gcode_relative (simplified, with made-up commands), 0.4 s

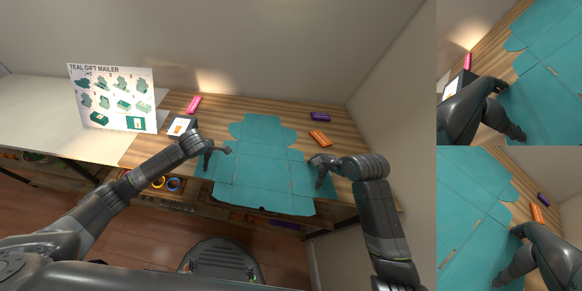R 430 -342 818, -7 0 -100, 99 -9 -7, 96, tips 15 -12 123, 21 106 124, 3 110 125, -13 107 122, -28 104 102. L 463 92 817, -7 1 -100, -99 8 7, 96, tips 15 12 123, 21 -106 124, 4 -111 124, -13 -107 122, -28 -104 102. Base. Head 6 48. Camera 93 7 1366, 63 7 -78, 10 -99 -1

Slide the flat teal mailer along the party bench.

T1 G91 G1 X-11.5 Y8.1 Z16.2 A0.1 B0.0 C0.2 S96.0
T1 M100 (middle) 0.4 -2.3 -0.2
T2 G91 G1 X-11.5 Y8.5 Z14.8 A-0.1 B-0.1 C0.2 S96.0
T2 M100 (middle) 0.7 2.8 0.7
